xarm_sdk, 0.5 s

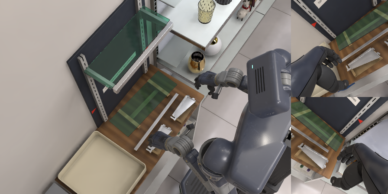R 324 -178 1003, 0 0 -100, 100 0 0, 48, tips 15 15 124, 21 78 125, 4 79 125, -12 79 122, -28 81 109. L 342 156 979, 1 -2 -100, -100 2 -1, 49, tips 15 -15 125, 21 -79 125, 4 -79 126, -12 -79 122, -28 -82 109. Base. Camera 29 594 2528, 30 -34 -89, -81 -58 -5
right.set_servo_cartesian([324.4, -178.2, 1003.4, 179.9, -0.1, 90.0])
right.set_gripper_position(424)
right.move_thumb(14.9, 15.4, 124.2)
right.move_index(21.0, 78.2, 125.4)
right.move_middle(4.1, 78.6, 125.2)
right.move_ring(-12.4, 79.1, 121.7)
right.move_little(-27.6, 80.9, 109.1)
left.set_servo_cartesian([341.8, 156.3, 978.5, -179.5, -1.1, -91.4])
left.set_gripper_position(437)
left.move_thumb(15.2, -14.7, 124.7)
left.move_index(21.0, -79.0, 125.4)
left.move_middle(4.1, -79.3, 125.7)
left.move_ring(-12.4, -79.2, 121.7)
left.move_little(-27.7, -81.9, 109.3)
base.move(0.0, 0.0, 0.0)

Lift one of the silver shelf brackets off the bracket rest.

right.set_servo_cartesian([324.6, -178.2, 1003.2, 179.9, -0.2, 90.0])
right.set_gripper_position(423)
right.move_thumb(15.1, 15.7, 124.3)
right.move_middle(4.1, 78.8, 125.1)
right.move_ring(-12.5, 78.9, 121.7)
right.move_little(-27.5, 81.2, 109.2)
left.set_servo_cartesian([398.9, 81.5, 904.3, -177.0, -4.7, -96.2])
left.set_gripper_position(482)
left.move_thumb(15.3, -11.6, 124.6)
left.move_index(21.0, -81.5, 125.3)
left.move_middle(4.1, -81.7, 125.6)
left.move_ring(-12.4, -81.9, 121.7)
left.move_little(-27.6, -84.3, 109.1)
base.move(-0.2, 0.0, 0.0)
